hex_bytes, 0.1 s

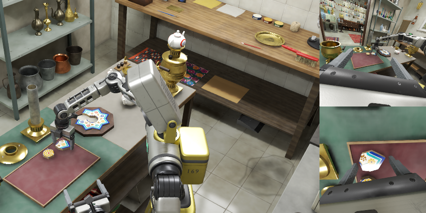R -353 1427 1510, -1 100 1, 93 1 -37, 90. L -168 1124 969, -45 7 89, 89 -2 45, 110. Base. Camera 1461, 6 60 79, 100 -9 0

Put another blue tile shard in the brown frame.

8008008008008008002F7800800800800800800000800800800
